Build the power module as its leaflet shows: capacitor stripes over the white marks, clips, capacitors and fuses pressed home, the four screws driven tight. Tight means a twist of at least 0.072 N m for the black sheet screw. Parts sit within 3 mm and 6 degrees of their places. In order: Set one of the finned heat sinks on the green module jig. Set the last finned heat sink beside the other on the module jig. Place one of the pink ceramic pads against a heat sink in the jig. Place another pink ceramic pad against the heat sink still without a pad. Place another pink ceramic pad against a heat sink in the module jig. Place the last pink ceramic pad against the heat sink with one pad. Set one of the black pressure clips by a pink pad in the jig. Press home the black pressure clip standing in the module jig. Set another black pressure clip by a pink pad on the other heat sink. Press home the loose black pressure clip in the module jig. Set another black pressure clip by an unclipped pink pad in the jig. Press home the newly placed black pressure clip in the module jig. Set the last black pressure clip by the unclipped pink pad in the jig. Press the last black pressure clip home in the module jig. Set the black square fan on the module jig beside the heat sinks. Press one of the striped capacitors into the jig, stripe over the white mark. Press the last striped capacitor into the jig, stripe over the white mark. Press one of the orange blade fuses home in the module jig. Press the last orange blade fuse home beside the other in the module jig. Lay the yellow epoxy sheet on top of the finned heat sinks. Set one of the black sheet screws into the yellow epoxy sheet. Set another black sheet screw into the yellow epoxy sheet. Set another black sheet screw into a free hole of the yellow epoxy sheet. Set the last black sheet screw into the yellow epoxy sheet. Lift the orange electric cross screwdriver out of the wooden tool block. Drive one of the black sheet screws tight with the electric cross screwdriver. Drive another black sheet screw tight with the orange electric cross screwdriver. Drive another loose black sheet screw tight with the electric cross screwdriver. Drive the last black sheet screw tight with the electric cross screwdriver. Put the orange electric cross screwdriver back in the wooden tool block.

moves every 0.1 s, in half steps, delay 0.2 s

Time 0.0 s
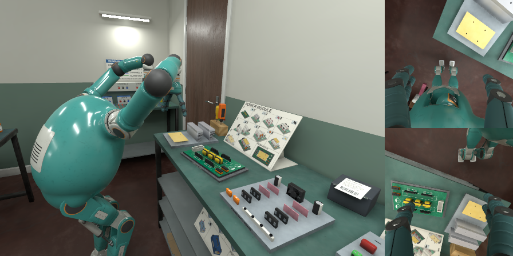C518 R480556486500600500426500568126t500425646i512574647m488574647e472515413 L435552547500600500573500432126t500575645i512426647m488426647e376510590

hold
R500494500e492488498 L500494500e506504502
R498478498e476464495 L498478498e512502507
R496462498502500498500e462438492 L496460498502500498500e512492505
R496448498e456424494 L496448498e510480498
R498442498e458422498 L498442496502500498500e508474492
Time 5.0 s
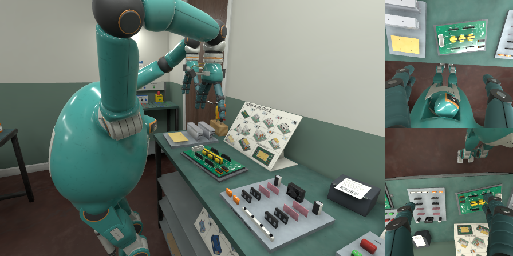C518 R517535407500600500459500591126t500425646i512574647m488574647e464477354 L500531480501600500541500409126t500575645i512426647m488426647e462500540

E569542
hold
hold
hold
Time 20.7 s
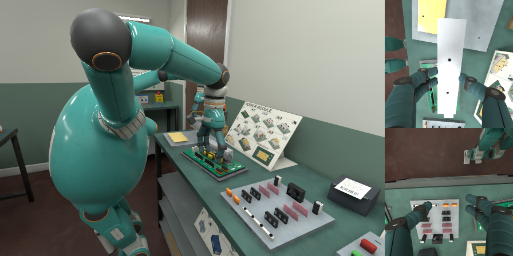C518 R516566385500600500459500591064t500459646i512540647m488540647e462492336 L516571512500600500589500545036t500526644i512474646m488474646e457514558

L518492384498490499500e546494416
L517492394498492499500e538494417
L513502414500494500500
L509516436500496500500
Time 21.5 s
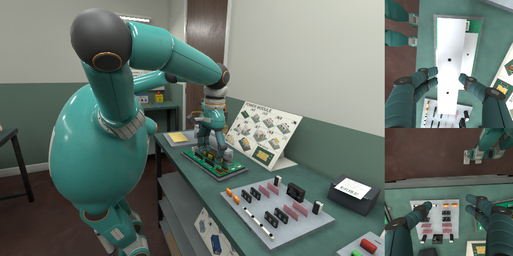C518 R517566384500600500459500591064t500459646i512540647m488540647e462492335 L522574469499600499584501554036t500526644i512474646m488474646e474514527

L498524499
hold
hold
hold
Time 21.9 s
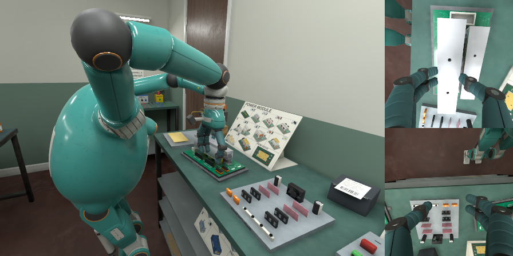C518 R517566385500600500459500591064t500459646i512540647m488540647e462492335 L522585469499600499584501554036t500526644i512474646m488474646e475520527

hold
hold
hold
L499494502500498500500
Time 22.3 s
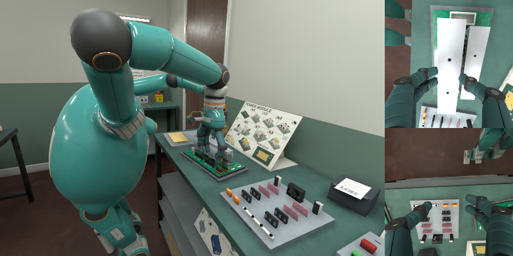C518 R517566385500600500459500591064t500459646i512540647m488540647e462492335 L522585469500600499584501554036t500526644i512474646m488474646e475520527

hold
L500496500
hold
L500506500
L499522502499502502500
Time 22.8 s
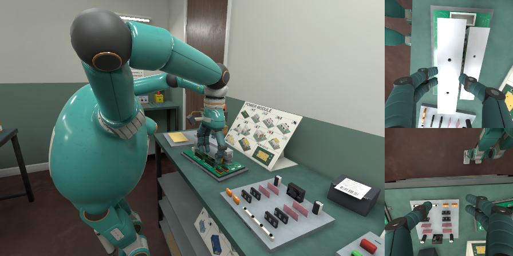C518 R517566385500600500459500591064t500459646i512540647m488540647e462492335 L523585469500600499584501555036t500526644i512474646m488474646e475519527

L498532501
L499532502
L500524500
L498516499
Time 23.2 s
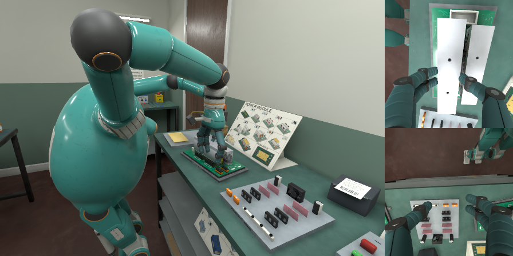C518 R517566385500600500459500591064t500459646i512540647m488540647e462492335 L522588469499600499584502554036t500526644i512474646m488474646e476522527

L498510499
L500508500
L500506500
hold
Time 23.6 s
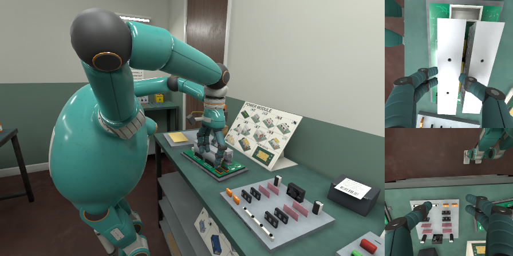C518 R517566385500600500459500591064t500459646i512540647m488540647e462492335 L522594469499600499584502554036t500526644i512474646m488474646e476525527

hold
L498502499t500485496i500512497m500513497
L496500499t500499500i500501500m500501500
Lt500501500i500499500m500499500
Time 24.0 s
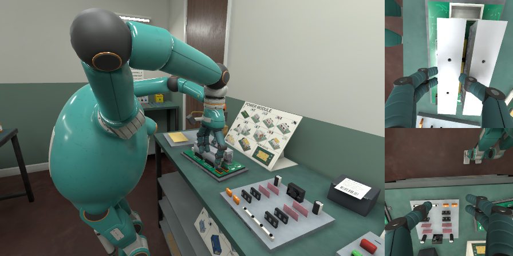C518 R516566385500600500459500591064t500459646i512540647m488540647e462492335 L523595469499600499584501554036t500526644i512473646m488474646e476525527

L498500499t500502500i500497500m500497500
L498496499t500502500i500497500m500497500
L500488500
L500472500t500502500
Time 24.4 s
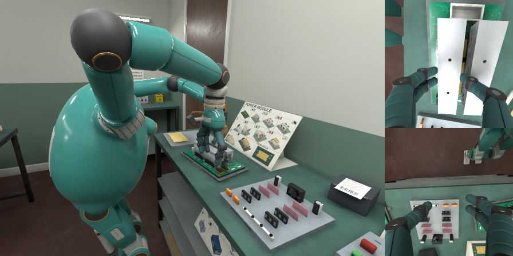C518 R516566385500600500459500591064t500459646i512540647m488540647e462492335 L522595469499600499584501554041t500529645i512471646m488471647e476525527

L500458500
L500454500m500499500
L500458500t500501500i500499500
L500474500m500499500
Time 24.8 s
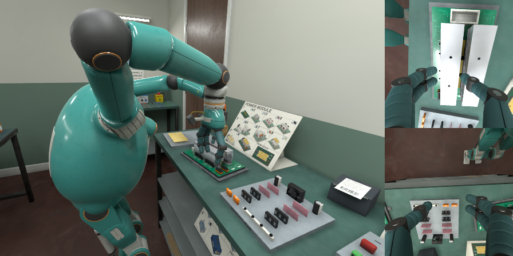C518 R516566385500600500459500591064t500459646i512540647m488540647e462492335 L522588469499600499584502554044t500531645i512470646m488470647e476522528

hold
Lt500501500
hold
R502500501500496500500 L499498502t500505500i500495500m500495500
R517508505500474500500 L487496515t500513500i500487500m500487500
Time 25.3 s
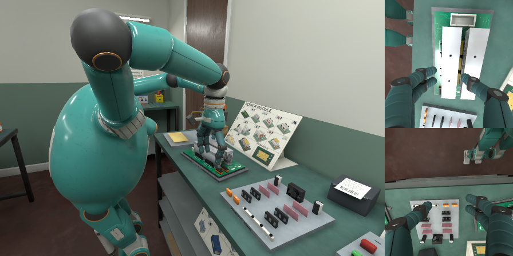C518 R516566385500600500459500591064t500459646i512540647m488540647e462492335 L522584469499600499584502554046t500532645i512469646m488469647e475519528

R534518512498452501500 L469494532t500521501i500479500m500479500
R545524518498438501500 L453490553t500525500i500474500m500474500
R551524519498430501500 L440488567t500519500
R551524518498426501500 L425484582
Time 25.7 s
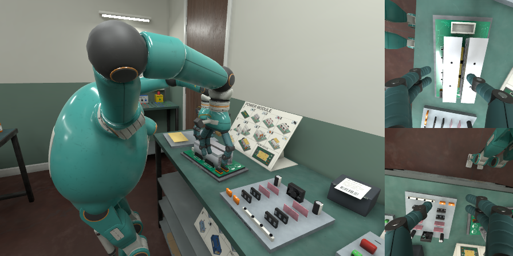C518 R520568386499600499442500582064t500459646i512540647m488540647e469496334 L519583472499600499584501554067t500543645i512459647m488459647e473518532

R551526518498426499500 L416482592
R553526518496426499500e574592506 L413482593
R553526518496426499500e568586516 L413482595
R552526520496426499500e560574522 L413482595e400482582
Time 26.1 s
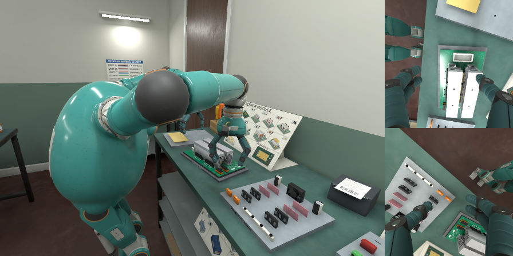C518 R533574390499600497405500532064t500459646i512540647m488540647e486514332 L501579492500600499584501554105t500561645i512440647m488440647e461514552

R551528519496428501500 L413482595
R551524519496426501500 L413480593
R551526518498426499500 L415482593502500501500
R551526518499426498500 L415482595
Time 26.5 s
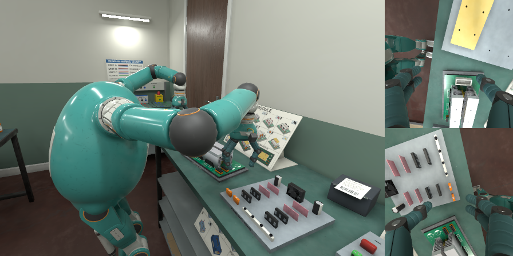C518 R545580395500600494403499477064t500459646i512540647m488540647e500531337 L481575513500600499584501554105t500562645i512439647m488439647e439511571

R549526517497426495500 L413482595
R551526519497426495500 L413482595
R551526519499426496500 L413482593
R551526518500426494500 L413482593
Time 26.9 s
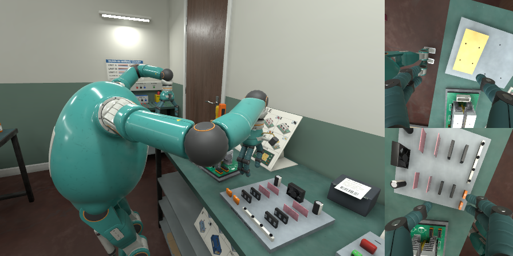C518 R556586398505600494431499428064t500459646i512540647m488540647e507540343 L462572534500600499584500554105t500562645i512439647m488439647e408511582

R551526518500426494500 L416482592
R551526518499426496500 L422484585
R551526518499426496500 L432486573
R551526518499426496500 L450490556e437514475
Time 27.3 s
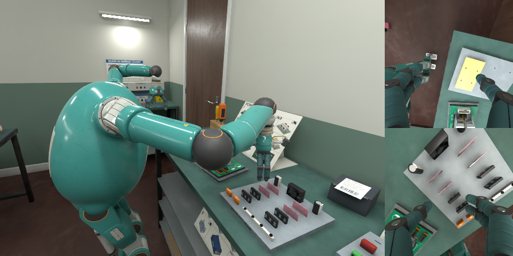C518 R566591402510600497474500404064t500459646i512540647m488540647e512545348 L446568553500600499584500554105t500562645i512439647m488439647e376513579

R551526518500428494500 L463492541e460512481
R547524516500434494500 L481496521
R540522512497444495500
R525510508499466498500 L502498501
